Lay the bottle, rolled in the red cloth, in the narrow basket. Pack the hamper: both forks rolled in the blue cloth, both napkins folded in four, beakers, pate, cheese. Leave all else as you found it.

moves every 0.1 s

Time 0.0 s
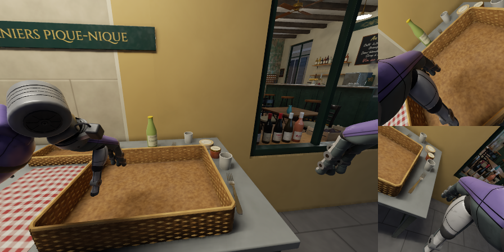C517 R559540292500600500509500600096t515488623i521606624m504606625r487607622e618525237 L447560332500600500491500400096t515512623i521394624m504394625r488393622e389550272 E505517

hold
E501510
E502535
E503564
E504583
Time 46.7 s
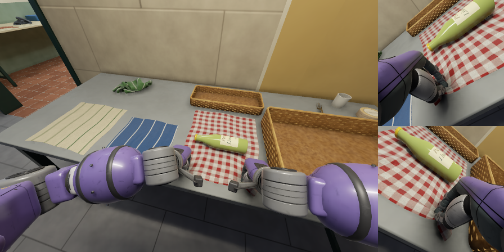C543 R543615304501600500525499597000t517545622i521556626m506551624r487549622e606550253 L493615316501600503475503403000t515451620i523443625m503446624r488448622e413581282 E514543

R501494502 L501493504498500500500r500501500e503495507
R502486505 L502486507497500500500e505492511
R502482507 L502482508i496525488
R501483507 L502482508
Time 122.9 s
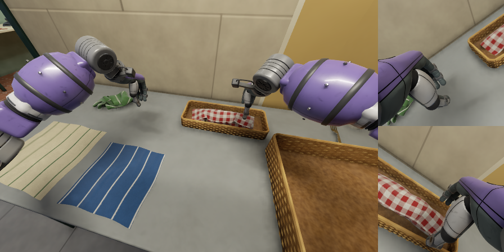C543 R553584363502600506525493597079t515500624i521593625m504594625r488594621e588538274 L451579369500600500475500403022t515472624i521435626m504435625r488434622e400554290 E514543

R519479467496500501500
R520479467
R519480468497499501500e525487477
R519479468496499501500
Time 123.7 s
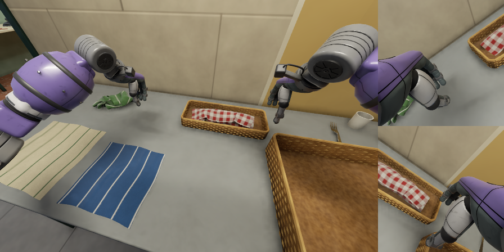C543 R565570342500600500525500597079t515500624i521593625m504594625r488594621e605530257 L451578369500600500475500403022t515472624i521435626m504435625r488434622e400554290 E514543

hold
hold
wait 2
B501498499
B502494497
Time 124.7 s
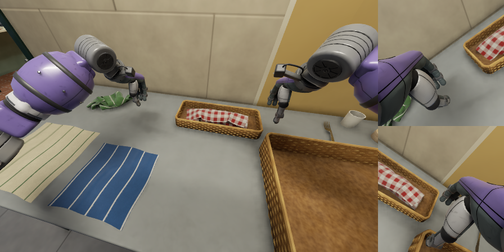C543 R565570342500600500525500597079t515500624i521593625m504594625r488594621e605530258 L451579369500600500475500403022t515472624i521435626m504435625r488434622e400554290 E514543

B507481491
B508478490
B509476489
B510474488
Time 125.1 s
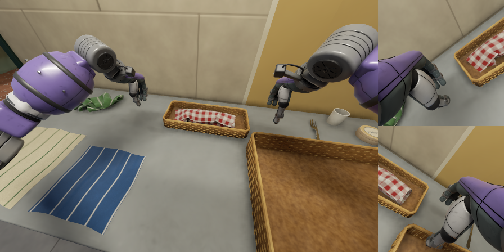C543 R565570342500600500525500597079t515500624i521593625m504594625r488594621e605530258 L451579369500600500475500403022t515472624i521435626m504435625r488434622e400554290 E514543

B510472487
B511469486
B512468485
B512466484
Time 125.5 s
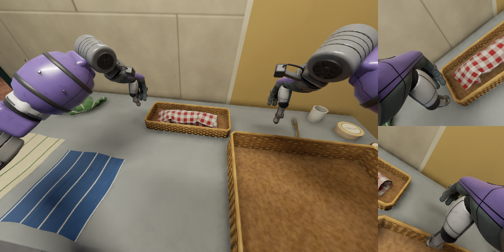C543 R565570342500600500525500597079t515500624i521593625m504594625r488594621e607530257 L451579369500600500475500403022t515472624i521435626m504435625r488434622e402554291 E514543

B512465484
B513463483
B514463483
B514462483
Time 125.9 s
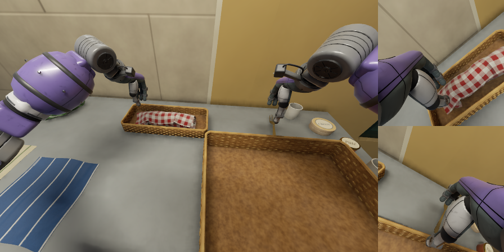C543 R565570342500600500525500597079t515500624i521593625m504594625r488594621e605530258 L451578369500600500475500403022t515472624i521435626m504435625r488434622e399554290 E514543

B514460482
B514460481
B514460481
B514460482
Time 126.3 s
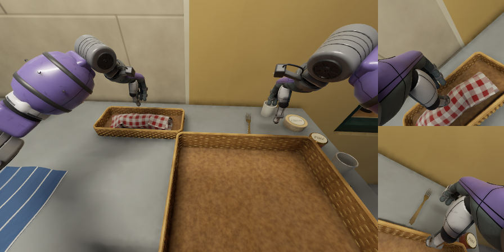C543 R565570342500600500525500597079t515500624i521593625m504594625r488594621e605530258 L451578369500600500475500403022t515472624i521435626m504435625r488434622e399554290 E514543

B515460482
B515460482
B514460481
B513462482
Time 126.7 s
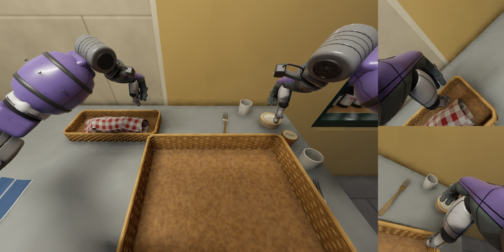C543 R565570342500600500525500597079t515500624i521593625m504594625r488594621e605530257 L451579369500600500475500403022t515472624i521435626m504435625r488434622e399554290 E514543

B513462483
B513463483
B513464483
B513466484
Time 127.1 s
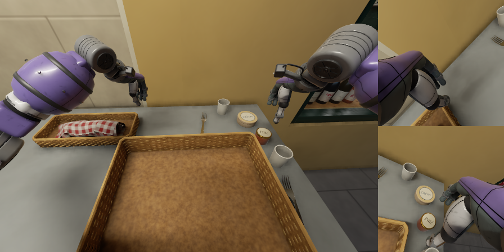C543 R565570342500600500525500597079t515500624i521593625m504594625r488594621e605530258 L451579369500600500475500403022t515472624i521435626m504435625r488434622e400554290 E514543

B512468486
B511469486
B510472487
B509474488
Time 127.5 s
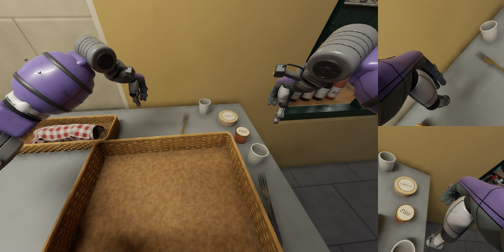C543 R565570342500600500525500597079t515500624i521593625m504594625r488594621e605530258 L451579369500600500475500403022t515472624i521435626m504435625r488434622e400554290 E514543

B508477489
B508479490
B507481491
B506484493
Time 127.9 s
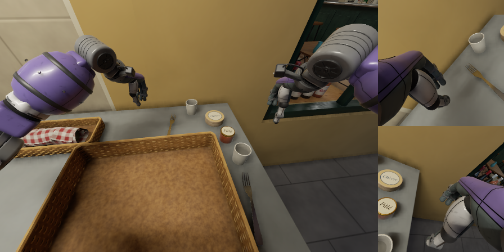C543 R565570342500600500525500597079t515500624i521593625m504594625r488594621e606530257 L451578369500600500475500403022t515472624i521435626m504435625r488434622e401554291 E514543

B505486494
B504489495
B503492496
B502495498
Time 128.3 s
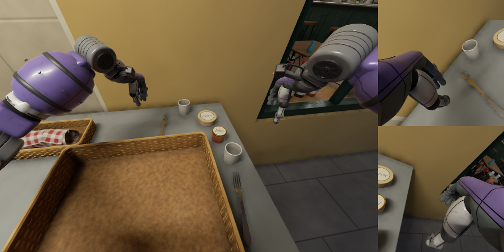C543 R565570342500600500525500597079t515500624i521593625m504594625r488594621e605530258 L451578369500600500475500403022t515472624i521435626m504435625r488434622e399554290 E514543

hold
hold
hold
hold
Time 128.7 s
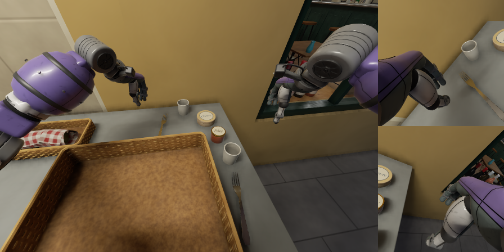C543 R565570342500600500525500597079t515500624i521593625m504594625r488594621e605530258 L451579369500600500475500403022t515472624i521435626m504435625r488434622e400554290 E514543

hold
E495501
E481506
E466511
E463512
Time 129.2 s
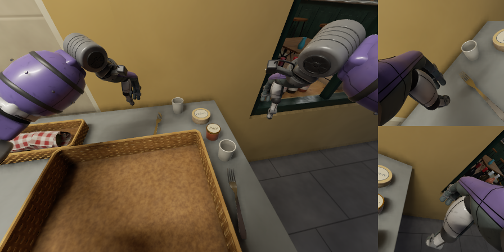C543 R561570345500600500521500598079t515500624i521593625m504594625r488594621e604530262 L446578367500600500479500402022t515472624i521435626m504435625r488434622e397554286 E512544

hold
hold
hold
hold
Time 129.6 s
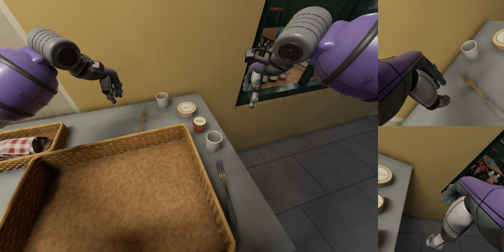C545 R547569351500600500510500600079t515500624i521593625m504594625r488594621e599529274 L430578361500600500490500401022t515472624i521435626m504435625r488434622e391553275 E506546

hold
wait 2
R497503490500493500500t500507500i500494500m500495500r500495500 L502502500500506500500t500502500i500498499m500498500r500498500
R494505480500486500500t500513500i500488500m500490500r500490500 L505504500500511500500
R494506476500484500500t499514500i500486500m500488500r500488500 L506504500500513500500i500498500
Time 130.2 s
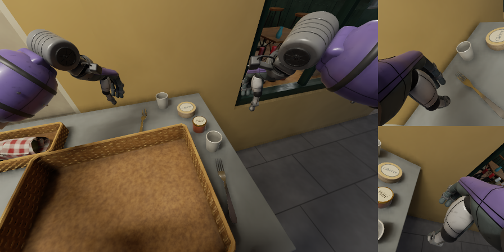C546 R546570346500600500496500600062t515509624i521584625m504586625r488586621e602530271 L432579361500600500479500402025t515474624i521433625m504433625r488432622e391553275 E506546

R494506477500484500500t499513500i500487500m500488500r500488500 L506504500500513500500
R493507478500484500500t500511500i500488500m500488500r500488500 L505504501500514500500
R493507478500484500500t500509500i500488500m500488500r500488500 L505504501500514500500
R494507477499484501500t500509500i500496500m500490500r500490500 L505504500500513500500
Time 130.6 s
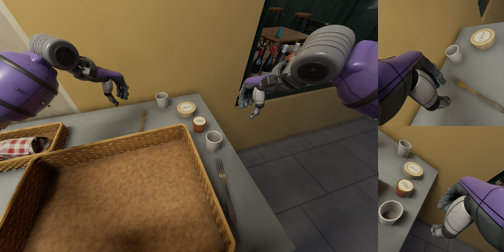C546 R543573336500600500473500596033t515522624i521569625m504571625r488571621e607532265 L434580361500600500460500408026t515474624i521432625m504433625r488432622e392554276 E506546

R494507476499483501500t500503500i500496500m500495500r500495500 L506504500500513500500
R493506477500483500500t500502500m500497500r500497500e509500487 L506504500500513500500
R493506477500484500500t500502500e508499488 L505504500500513500500
R493506477499484500500t501508498i500496499m500497499 L505505500500513500500
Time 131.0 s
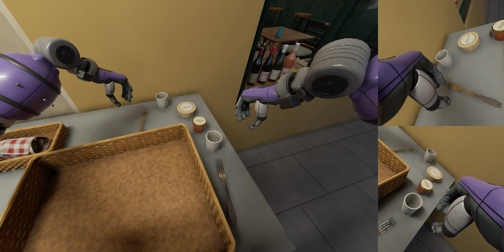C546 R540576326500600500450500586026t515526624i521566625m504567625r488567621e611532259 L436582361500600500443500418026t515474624i521432625m504433625r488432622e394554277 E506546

R494507477499484500500t500500501i500499500m500499500 L506505500500514500500
R494507478500484500500t500504500i500497500m500498500 L506504501500513500500
R493507477500484500500t501514496i500492498m500496499 L505504500500513500500
R494507478499483500500t500499500i500502500m500501500 L505505500500513500500
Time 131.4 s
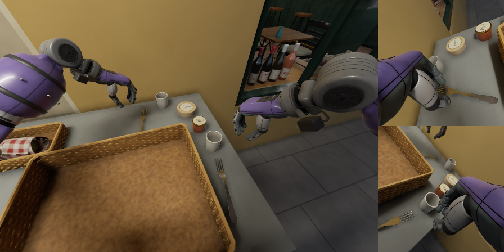C546 R537578316501600500430500571011t516536622i521560624m504563624r488567621e614534255 L439584361500600500427500432026t515474624i521432625m504433625r488432622e396555279 E506546

R494508479499483501500 L505505500500513500500
R495510482500485502500 L505507500500512500500
R495511484501486502500i500502501 L504508500500511500500
R496512486501486502500 L504509500500511500500
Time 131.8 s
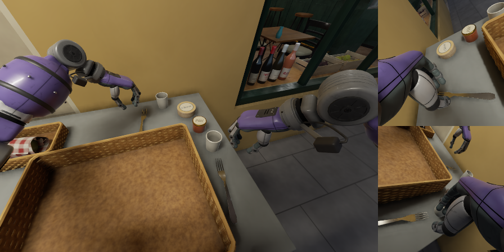C545 R535583308498600501415498553024t515527624i521567625m504566625r488567621e616536251 L441587361500600500416500446026t515474624i521432625m504433625r488432622e399556282 E506546

R496512487500485503500 L504509500500511500500
R496513487500485503500 L504510500500510500500
R496513487501485503500e501503496 L504510500500510500500
R497513487501485503500 L503510500500510500500
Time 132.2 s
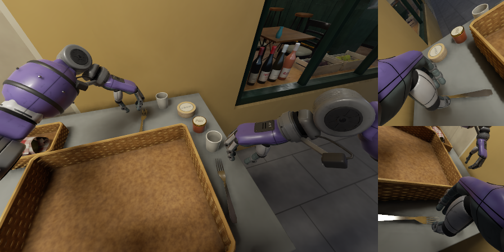C546 R533589303494600501406493533024t515527624i521567626m504566625r488567621e616539249 L442591361500600500409500459026t515474624i521432625m504433625r488432622e402558284 E506546

R497513487500486503500 L504510500500511500500
R496514487500486502500 L504511500500511500500
R496513487501485502500 L504509501500510500500
R496513487501485503500 L504509500500510500500
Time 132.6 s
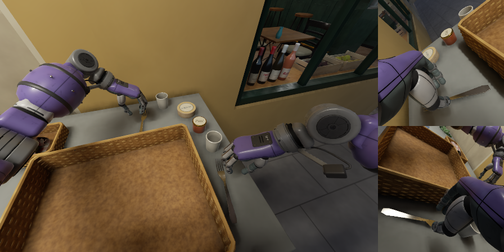C546 R532594298490600501402490515024t515527624i521567626m504566625r488567621e616542249 L444595361500600500404500473026t515474624i521432625m504433625r488432622e407558287 E506546

R496513487500486503500 L504509500500510500500
R496513488500486502500 L503510500500510500500
R497512488501486502500 L503510500500510500500
R498508493501491502500 L502505500500506500500
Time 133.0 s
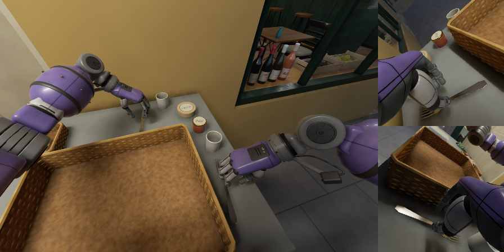C546 R530599292487599499401486493024t515527624i521567626m504566625r488567621e615545249 L445600361500600500401500488026t515474624i521432625m504433625r488432622e411558290 E506546

hold
L500500500
hold
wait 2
R498508499 L500508500
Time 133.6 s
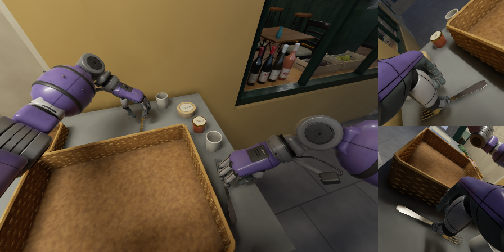C546 R530600292486599499401486491024t515527624i521567626m504566625r488567621e615546250 L446600361500600500401500489026t515474624i521432625m504433625r488432622e412558290 E506546

R496516499 L500516500
R495519499 L500520501
R496518499e496505505 L500518501
R497514499 L500515500
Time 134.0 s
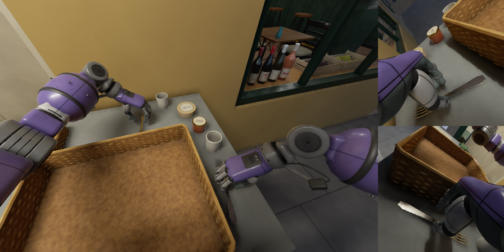C546 R528606291486599499401486491024t515527624i521567626m504566625r488567621e613549251 L446606361500600500401500489026t515474624i521432625m504433625r488432622e413560290 E506546

R498509500 L500510500
R499508500 L500507500
R500508500 L500508500
R500508499 L500508500
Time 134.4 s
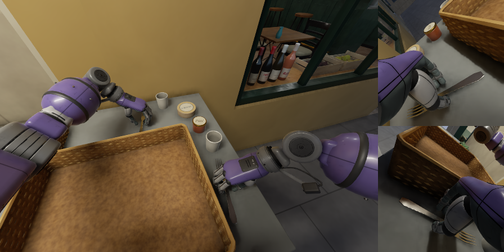C546 R527611291486599499401486491024t515527624i521567626m504566625r488567621e613550252 L446611361500600500401500489026t515474624i521432625m504433625r488432622e414562290 E506546

R499507499 L500507500
R499504500 L500504500
hold
hold
R500502500t500502501i500496500m500498501r500497500 Lt500497500i500503500m500502500r500503500
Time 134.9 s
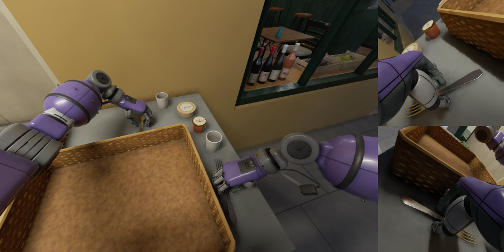C545 R527613291486599499401486491024t515527624i521567626m504566625r488567621e613551252 L446613361500600500401500489026t515474624i521432625m504433625r488432622e415562290 E506546

Rt500504501i500494500m500496501r500495500 Lt500495500i500505500m500505500r500505500
Rt499505500i500494500m500495500r500495500 Lt500495500i500505500r500505500
Rt499506500i500494500m500494500r500495500 Lt500496500i500506500m500505500r500505500
Rt499507500i500494500m500494500r500495500 Lt500496500i500506500m500505500r500505500
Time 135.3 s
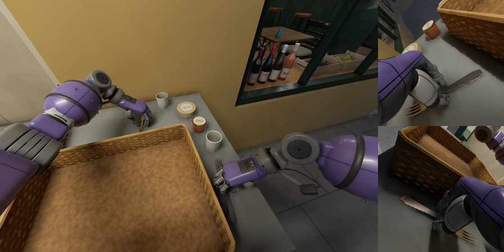C545 R527613291486599499401486491015t515531625i521560626m504561626r488561622e613551252 L446613361500600500401500489016t515469624i521438626m504438625r488438622e415562290 E506546

Rt500506500i500494500m500494500r500495500 Lt500496500i500506500m500505500r500505500
Rt500507499i500493499m500494499r500495500 Lt500496500i500506500m500505500r500505500
Rt500502499i500498499m500494499r500495500 Lt500496500i500506500m500505500r500505500
Rt500507498i500496499m500499499r500493500 Lt500501500i500501499m500505500r500505500
